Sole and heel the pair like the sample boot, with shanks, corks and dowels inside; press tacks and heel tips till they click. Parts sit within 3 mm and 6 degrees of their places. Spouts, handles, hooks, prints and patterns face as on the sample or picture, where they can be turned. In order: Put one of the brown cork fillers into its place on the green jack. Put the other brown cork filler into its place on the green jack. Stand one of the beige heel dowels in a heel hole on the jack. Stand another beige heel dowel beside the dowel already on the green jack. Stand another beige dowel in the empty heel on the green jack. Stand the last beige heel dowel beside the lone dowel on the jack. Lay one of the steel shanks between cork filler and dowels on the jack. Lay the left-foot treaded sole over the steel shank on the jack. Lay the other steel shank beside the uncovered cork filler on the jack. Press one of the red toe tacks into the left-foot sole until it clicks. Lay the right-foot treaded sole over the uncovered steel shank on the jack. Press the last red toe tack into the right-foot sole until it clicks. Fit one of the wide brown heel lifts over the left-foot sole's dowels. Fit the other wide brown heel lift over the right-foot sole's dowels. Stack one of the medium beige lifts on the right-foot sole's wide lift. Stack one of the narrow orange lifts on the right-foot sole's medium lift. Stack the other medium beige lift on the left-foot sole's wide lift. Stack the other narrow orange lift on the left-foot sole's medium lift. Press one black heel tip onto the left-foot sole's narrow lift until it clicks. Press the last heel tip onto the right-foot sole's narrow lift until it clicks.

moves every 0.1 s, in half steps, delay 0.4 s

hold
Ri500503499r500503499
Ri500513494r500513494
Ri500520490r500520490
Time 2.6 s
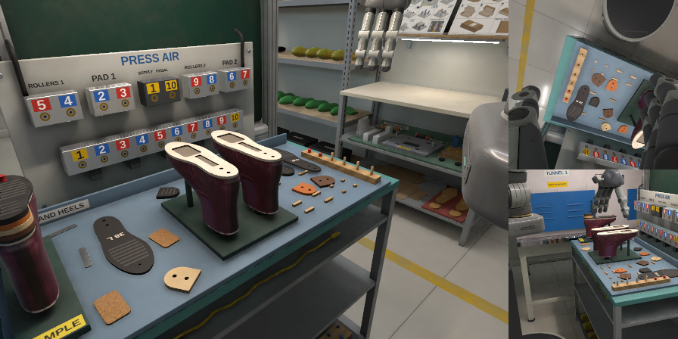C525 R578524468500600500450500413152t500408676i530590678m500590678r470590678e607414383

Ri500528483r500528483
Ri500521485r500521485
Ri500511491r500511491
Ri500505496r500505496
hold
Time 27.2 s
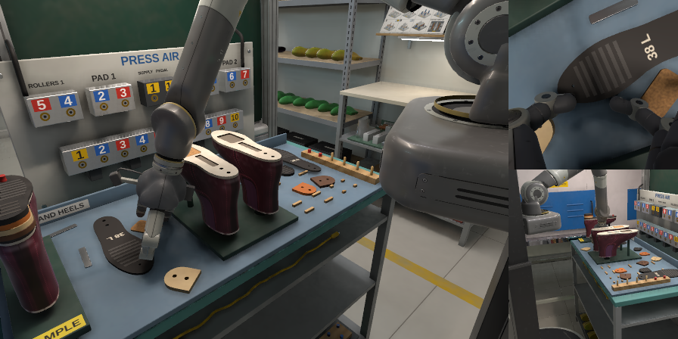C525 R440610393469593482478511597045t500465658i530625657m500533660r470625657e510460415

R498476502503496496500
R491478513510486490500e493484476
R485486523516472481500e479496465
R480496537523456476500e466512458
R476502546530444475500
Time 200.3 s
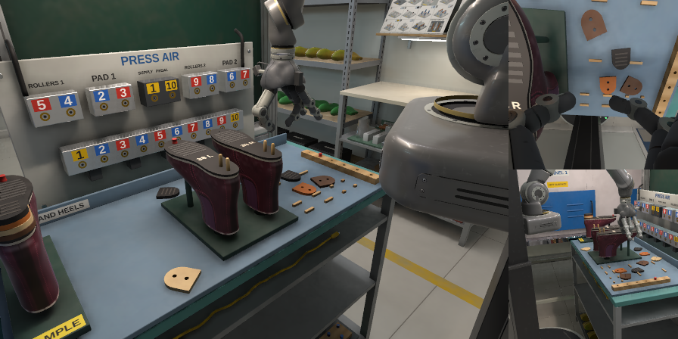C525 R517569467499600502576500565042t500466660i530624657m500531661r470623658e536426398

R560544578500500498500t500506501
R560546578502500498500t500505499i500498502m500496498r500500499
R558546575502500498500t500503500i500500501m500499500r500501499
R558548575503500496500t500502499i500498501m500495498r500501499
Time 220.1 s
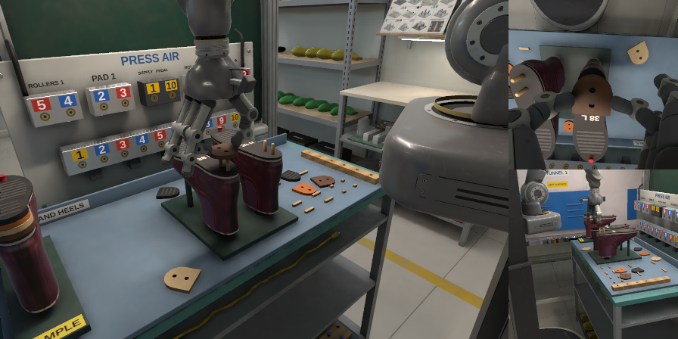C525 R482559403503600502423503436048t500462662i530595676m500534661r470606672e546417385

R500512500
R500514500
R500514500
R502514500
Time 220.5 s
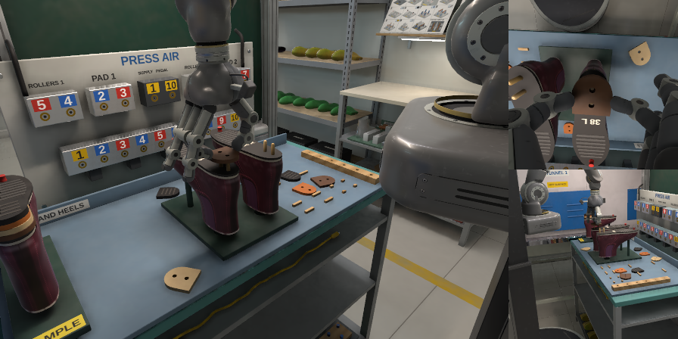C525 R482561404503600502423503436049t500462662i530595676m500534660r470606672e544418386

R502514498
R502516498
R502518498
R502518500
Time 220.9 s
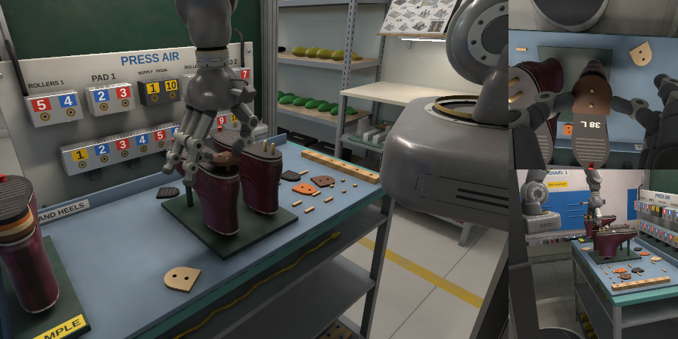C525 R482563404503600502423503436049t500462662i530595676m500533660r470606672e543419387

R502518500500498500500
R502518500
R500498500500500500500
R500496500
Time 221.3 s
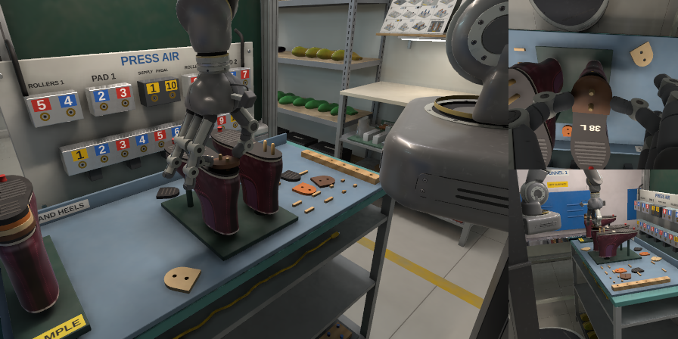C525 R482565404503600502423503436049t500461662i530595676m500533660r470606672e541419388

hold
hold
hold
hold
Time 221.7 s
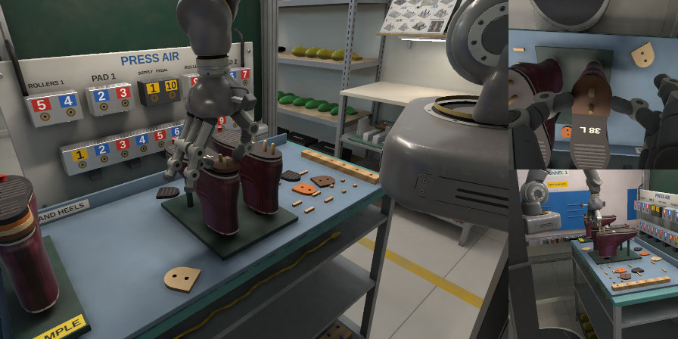C525 R482566403503600502424504435049t500461662i530595676m500533660r470606672e540420388

hold
R502500500497500495500
R500500502494500491500
R500500502492500488500
R498500502492500488500
R498504500
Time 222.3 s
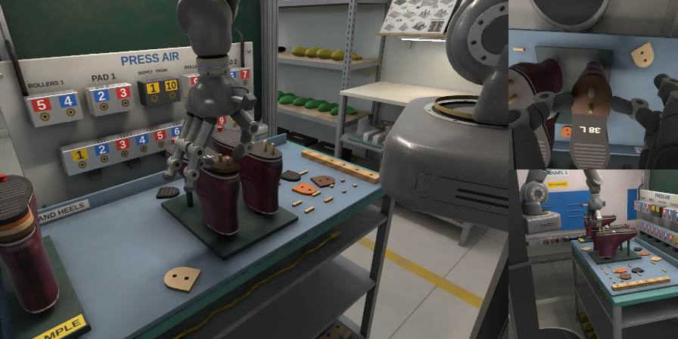C525 R482566403503600501424504435049t500461662i530595676m500533660r470606672e541420388

R500508500
R500512500500498500500
R500516500
hold
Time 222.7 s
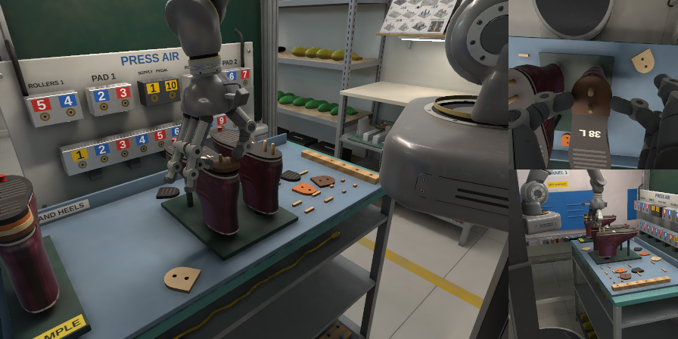C525 R482566404512599496424506435049t500461662i530595676m500533660r470606672e537422392

hold
hold
hold
hold
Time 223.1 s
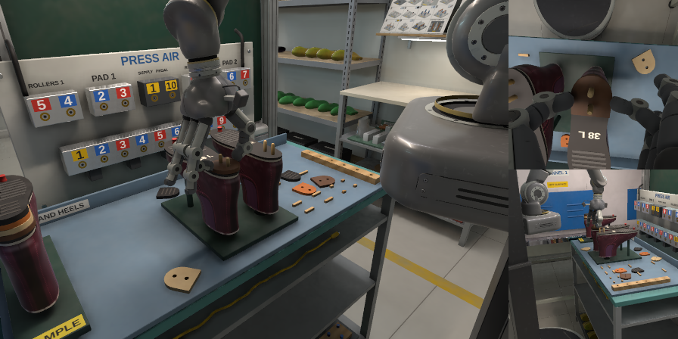C525 R482567404512599496425507435049t500461661i530595676m500533660r470606672e536423392

hold
hold
hold
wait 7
Rt500518493i500499500m500477490
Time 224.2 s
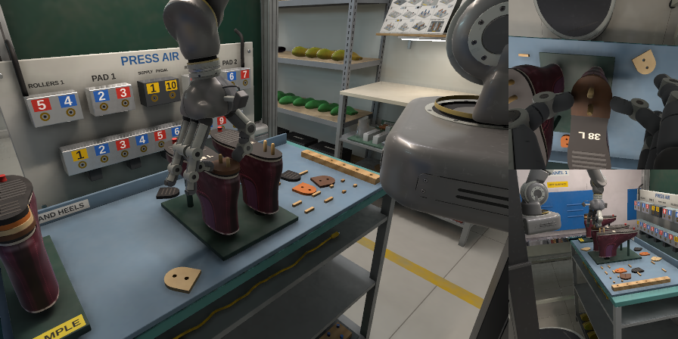C525 R482567404512599496425507435049t500461661i530595676m500533660r470606672e536423392

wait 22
R500504502t500513495m500483494r500502499
R500500502t500504499m500495499r500501500
Rt500499501m500501500
R500498502t500498503m500502502
R500486500t500496505m500503503
R500474500t500498503i500506498m500504505r500504498
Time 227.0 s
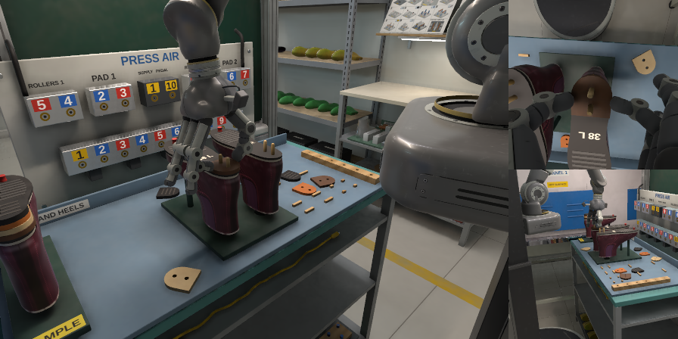C525 R482567404512599496425507434049t500461661i530594676m500533660r470606671e536423392

R504464503500502500500t500501499i500515492m500503504r500511492
R510458510500506502500i500517491r500510493
R524460523499514504500i500516490r500511492
R541466539499524504500t500500499i500515490r500509492
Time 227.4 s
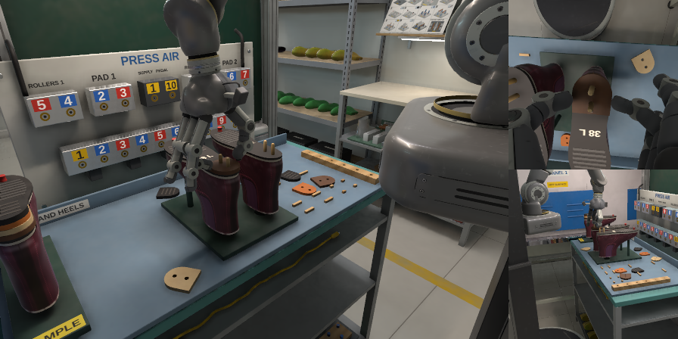C525 R482566404512599496425506434053t500459664i530594676m500535662r470605672e537423392

R556478556499534504500i500512491
R567492569499540504500i500508493r500505496
R574502575501542504500r500503497
R574510575501544504500i500502498
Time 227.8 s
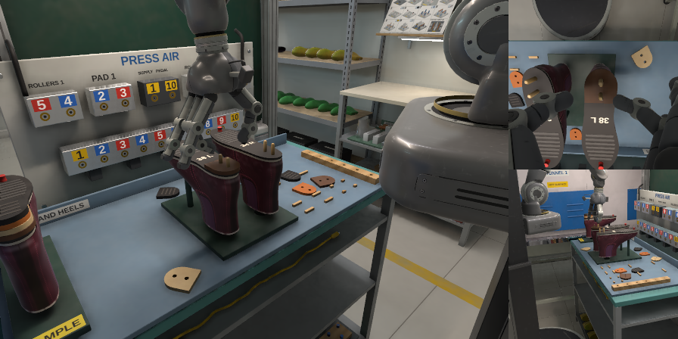C525 R486556407509599495420505441055t500460664i530614666m500538665r470618663e544418389

R574514575501544504500i500503497r500505496
R574518575501542504500i500503497r500507494
R575524571504540503500i500505496
R575528571504540503500i500503497
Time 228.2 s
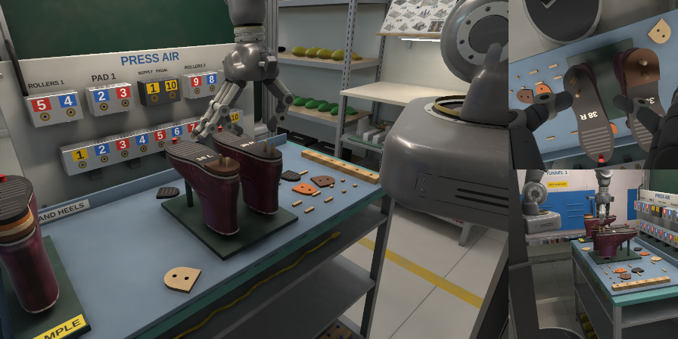C525 R501555423503600493405501468055t500460663i530620661m500538665r470619662e554415389

R574532568504538503500
R572538568504536503500i500505496r500502498
R566548565505532503500i500503497
R563554562505530503500
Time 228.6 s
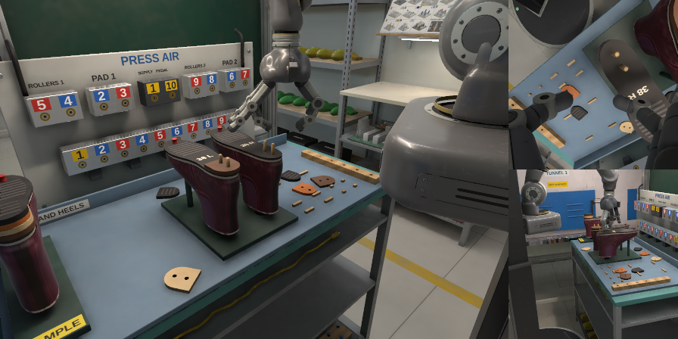C525 R518560439498600494400498501055t500460663i530621661m500538665r470623659e559415393

R559562559505526503500i500505496
R553570558505520503500i500505496r500503497
R548574555505518503500
R544578552505516503500i500503497
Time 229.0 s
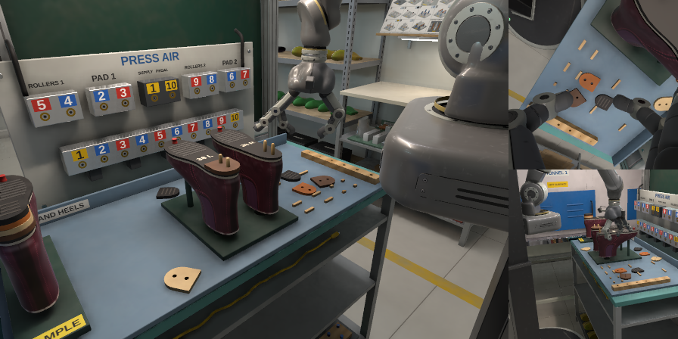C525 R533569454494600497404495528055t500460663i530620661m500538665r470623659e561419403

R543582548506514501500
R538582545506512501500
R528576534505510503500
R519566524505506503500
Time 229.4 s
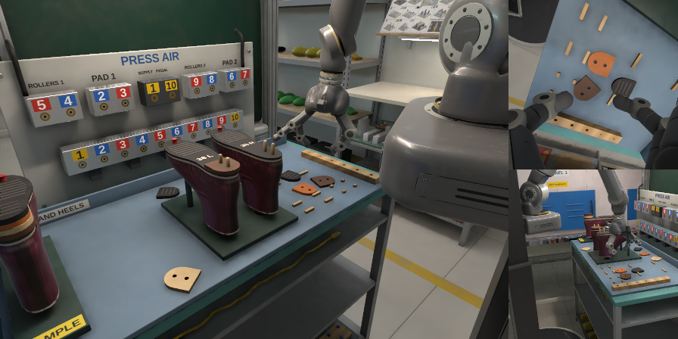C525 R545585467491600501410492543055t500460663i530624658m500538665r470623659e564427419

R510546512
R501528504504500501500
R498512500
hold
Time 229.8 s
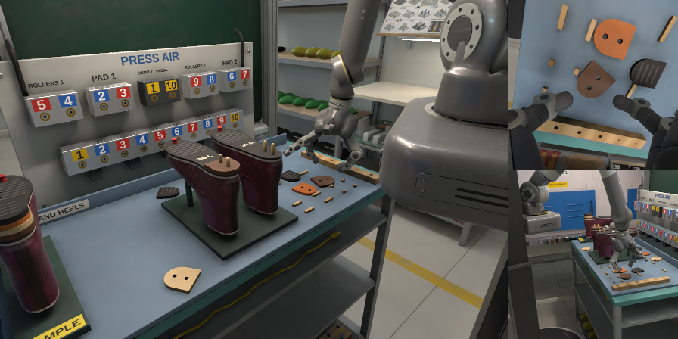C525 R553603476490599505415489551055t500460663i530625657m500538665r470623659e569441436

R500500500500500500500
hold
R498502500
R498510500
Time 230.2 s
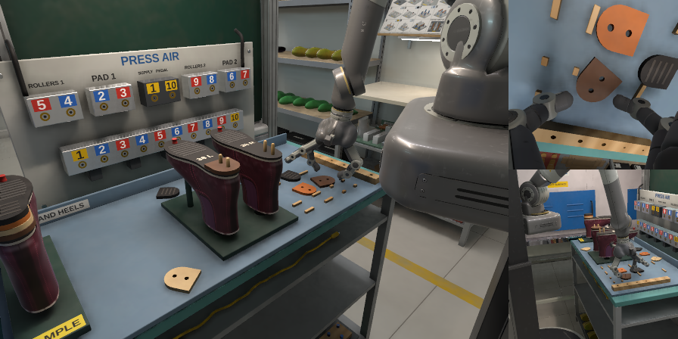C525 R554608477490599507415488551055t500460663i530625657m500538665r470623659e571447441

R498518500
R498518500
R498514502
R491508502
R483504503
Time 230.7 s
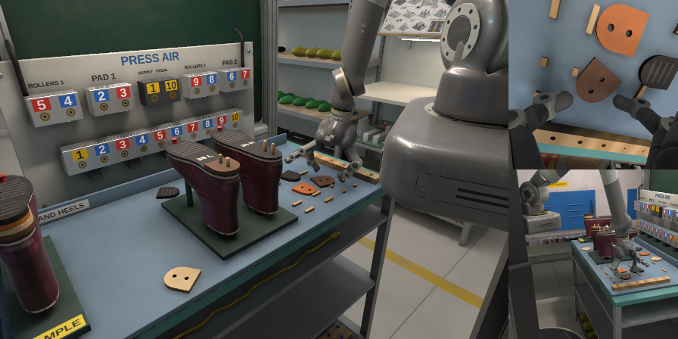C525 R554609477490599507415488551055t500460663i530625657m500538665r470623659e571448441

R473502503
R471502504
R473502503t500501500
R477502501
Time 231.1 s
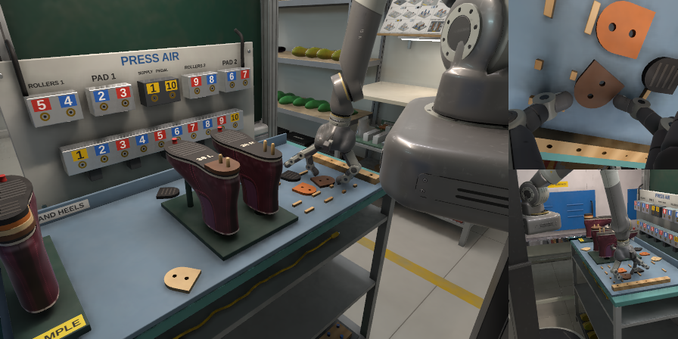C525 R553612477490599506415488551056t500459663i530625657m500538665r470623659e570450443

R485502501
hold
hold
R502500500t500502500
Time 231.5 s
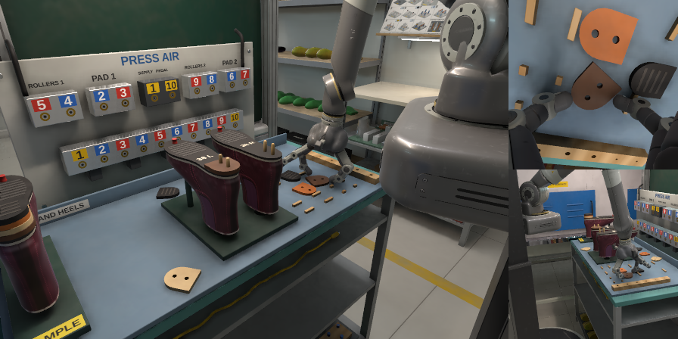C525 R547612478490599506415488551056t500459663i530625657m500538665r470623659e566451443

R502494500500502500500
R502484500
R500478498500506500500
R498478498496524497500t500499500
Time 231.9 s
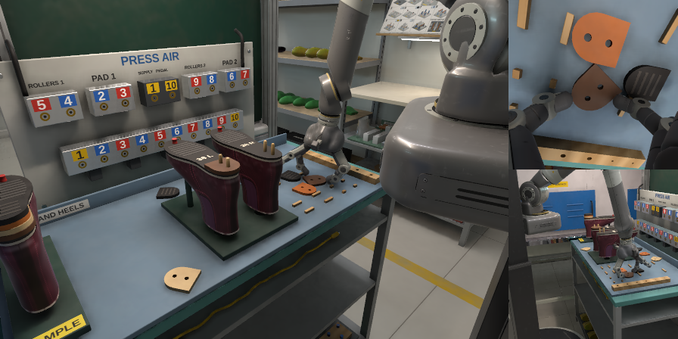C525 R546613478490599506415488551056t500459663i530625657m500538665r470623659e564451443

R496482497495546493500
R493488496493562493500t500499500
R491488496491570492500
R494492499491564494500
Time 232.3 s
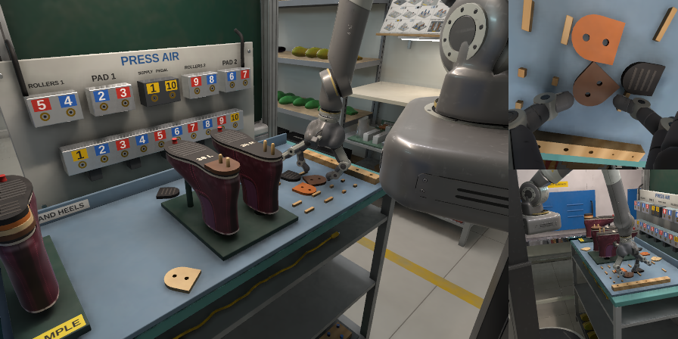C525 R546609478490599506418488556054t500461663i530625657m500538665r470623659e564448441

R494498499493554496500
R496506499495534497500
R498512500498514498500
R500510500
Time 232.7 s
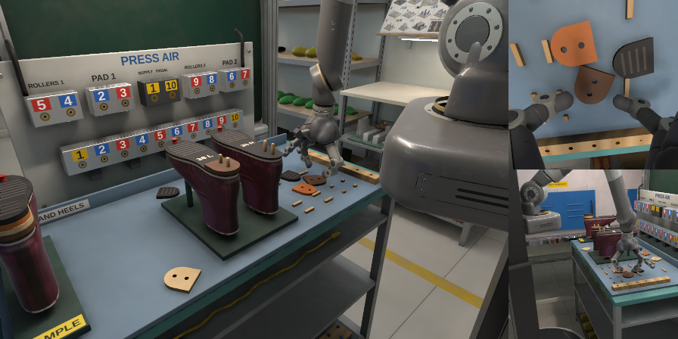C525 R545606477498600503453496588055t500460663i530625657m500538665r470623659e549447435

R502504500500500500500
hold
hold
R500512498
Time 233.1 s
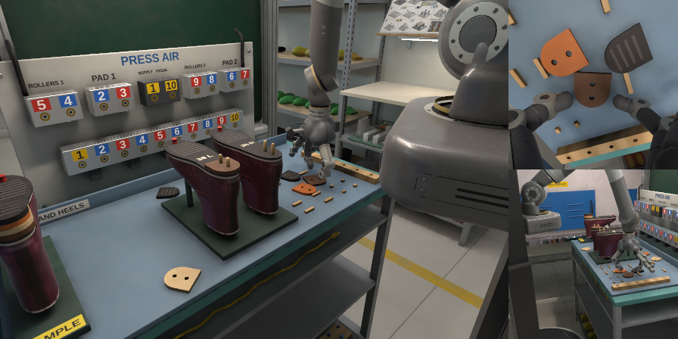C525 R544608477500600500474500596055t500460663i530625657m500538665r470623659e542449434

R500522498
R500522500
R498516500
R500512500
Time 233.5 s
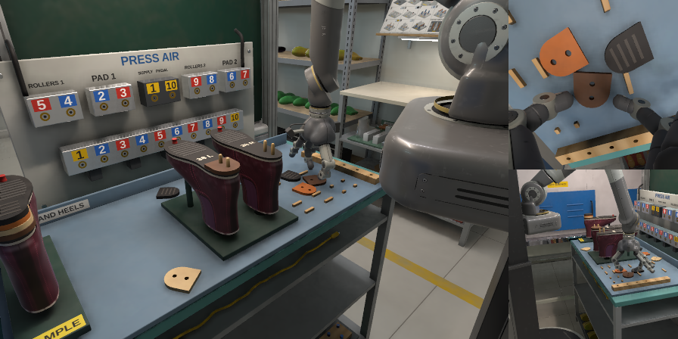C525 R544608477500600500474500596055t500460663i530625657m500538665r470623659e542450434

R500508500
hold
R500500500
Rm500496495r500502498
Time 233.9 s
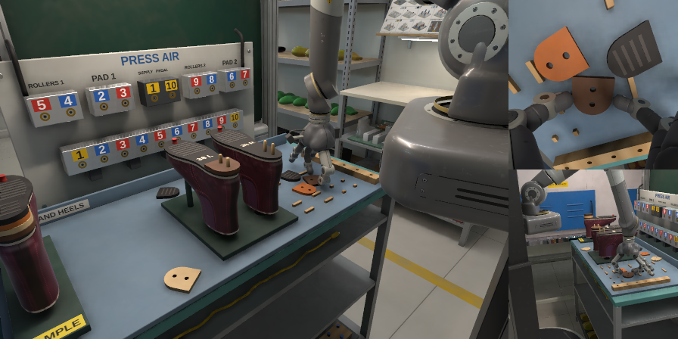C525 R544613477500600500473500596055t500460663i530625657m500538665r470623659e542453436

Rm500495495
Rm500495496
Rm500496498
Rt500504499i500499501
Rt500511497i500494505m500487496r500499500
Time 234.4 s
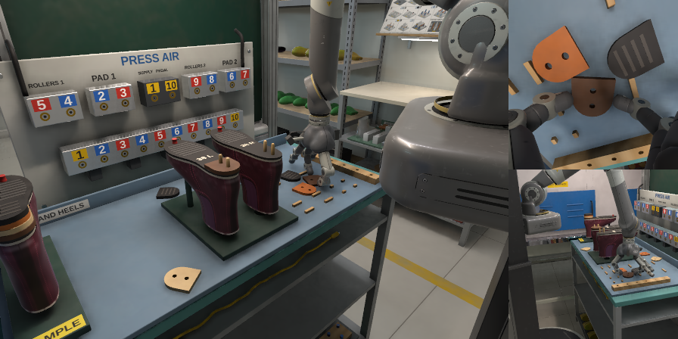C525 R544613477500600500473500596054t500460663i530625657m500537664r470622659e542454437

Rt500517494i500493506m500479491r500496504
Rt500517495i500492506m500477490r500493505
Rt500516493i500492506m500475488r500494505
Rt500517491i500492506r500492506
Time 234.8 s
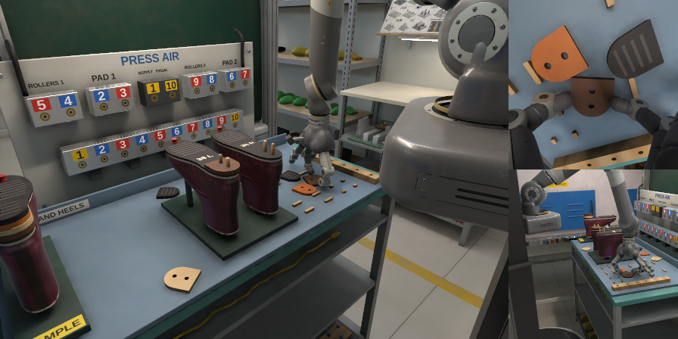C525 R544613477500600500473500596050t500460663i530625657m500533661r470622660e542454437

Ri500492505m500474488r500492505
Ri500492505r500495503
Ri500492505r500498501
Ri500492505r500494503
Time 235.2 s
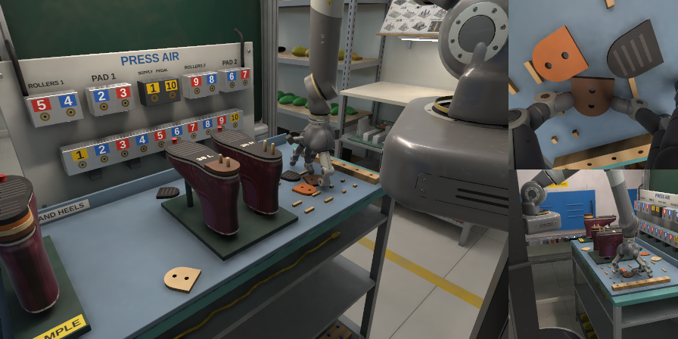C525 R544613477500600500473500596048t500462662i530616664m500533661r470614666e542454437

R500500500i500492505
R500498500i500492504r500494504
R500496498r500493503
R500494498
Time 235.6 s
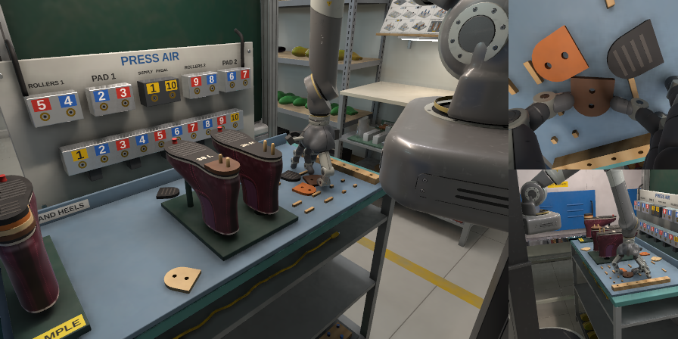C525 R544613477500600500473500596049t500462662i530607670m500533661r470608670e542454437

R498488498498500500500i500494502r500497501
R497478495498502500500r500496502
R494466491498506500500
R489456483500510500500
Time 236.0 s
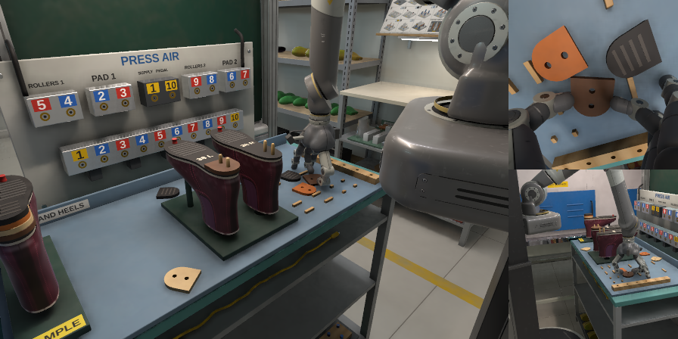C525 R544612477500600501473499596049t500462662i530600674m500533661r470602674e543453437

R481444472500518500500
R473432462500524500500
R463426450498530500500e464446417
R459424442498536500500
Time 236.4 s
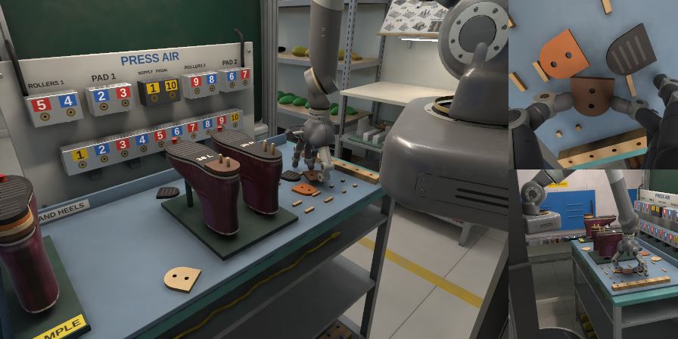C525 R543608476500600500476500597049t500462662i530594676m500533661r470596676e542449433

R457424440500538498500
R459426441498538498500
R458426438498540500500
R456426438498540500500
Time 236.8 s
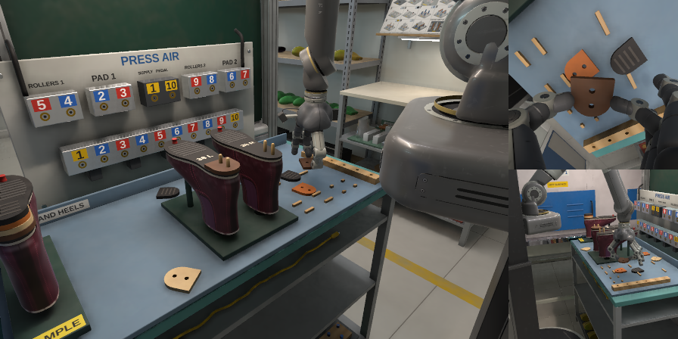C525 R538593468500600500494500600049t500462662i530594676m500533661r470595676e537438419

R456428438498538500500e528456416
R456430438498540498500e551456429
R456434438498540498500e550464435
R452440435498538500500
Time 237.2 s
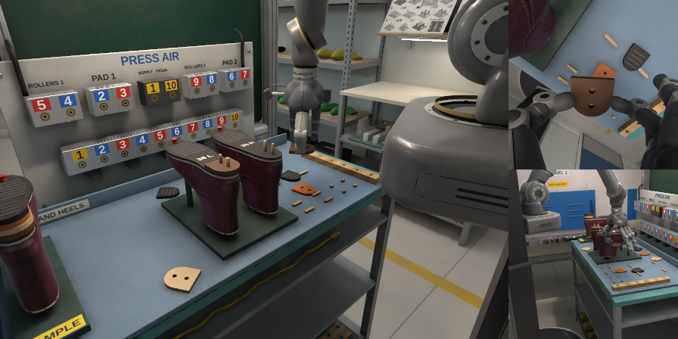C525 R528576454500600500524500597049t500462662i530594676m500533661r470595676e534426397

R450456435500536500500
R454474437500534498500
R461494451498526500500
R472512466498518500500
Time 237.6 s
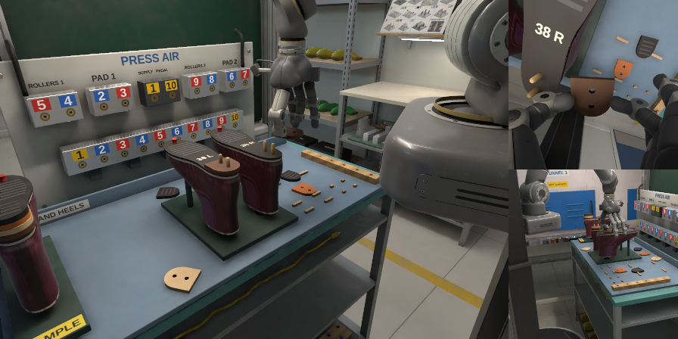C525 R519560440500600500553500585049t500462662i530594676m500533661r470595676e543417379

R485520483498510500500
R493520493
R498512500
R502504500
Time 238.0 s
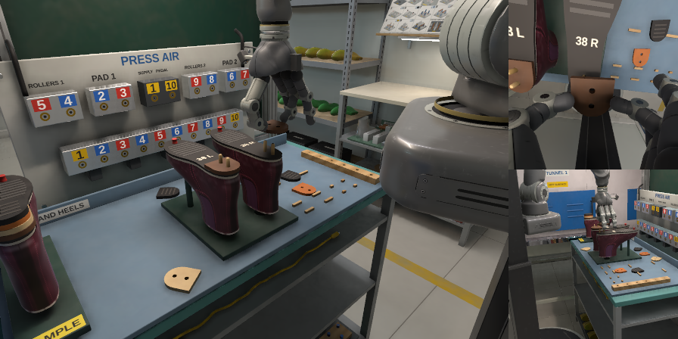C525 R509554427500600500572500569049t500462662i530594676m500533661r470595676e548414370

hold
hold
hold
R500502500498502502500
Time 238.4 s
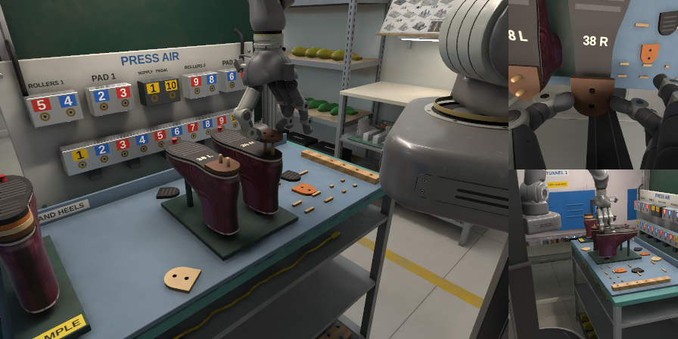C525 R507558424500600500575500566049t500462662i530594676m500533661r470595676e543416370

R500502500495502505500
R502506502
R502508500
R500510500
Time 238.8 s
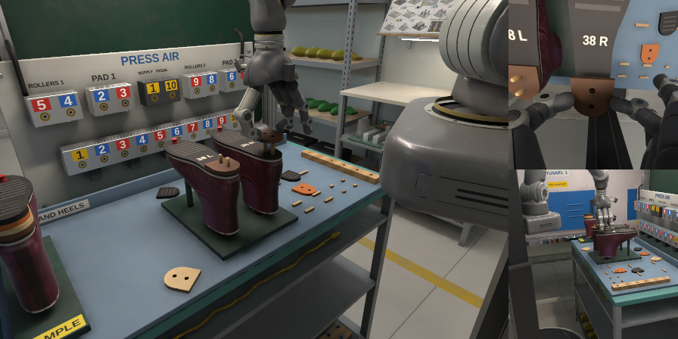C525 R507558424500600500575500566049t500462662i530594676m500533661r470595676e544415370

R500510500
R500510500
R500510500m500474487
R500512500
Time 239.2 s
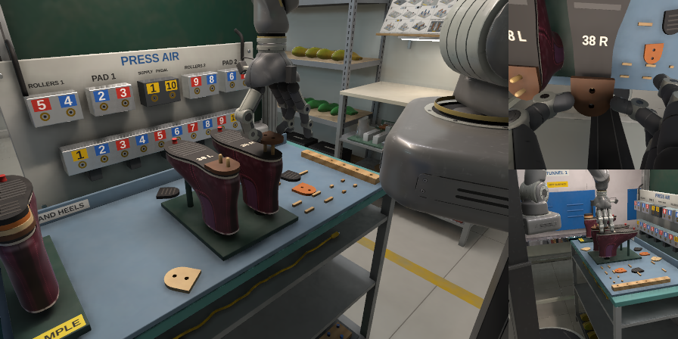C525 R507559424498600497576503565049t500462662i530594676m500533661r470595676e543416371

R500514500
R500514500
R500512500500502500500
R502512500
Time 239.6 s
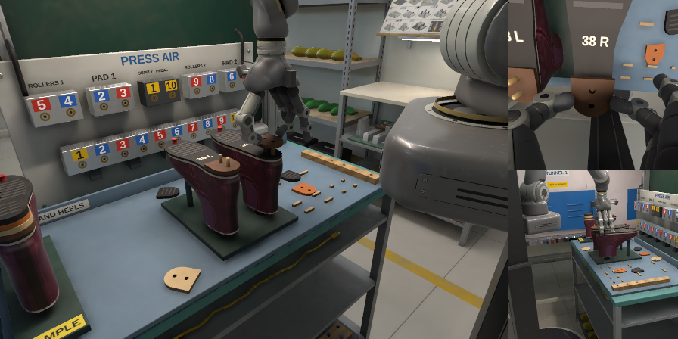C525 R507561424498600497576503565049t500462661i530594676m500534661r470595676e541417372

R502516498
R500518498
R500500500
hold
